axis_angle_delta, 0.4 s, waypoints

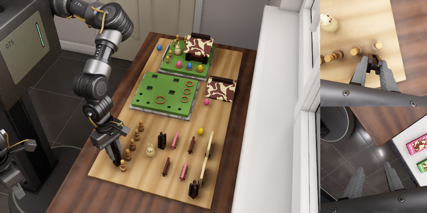R 339 -415 210, 0 0 -100, 94 -34 0, 40. L 496 -134 70, 23 -11 -97, -42 -91 0, 24. Camera 857 -702 1006, -22 65 -73, 94 33 0

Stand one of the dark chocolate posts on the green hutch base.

right position: 0.0 0.0 0.0
left position: 0.1 0.3 4.2; rotation: -0.84 -0.53 0.14 0.1; gripper: 2.2
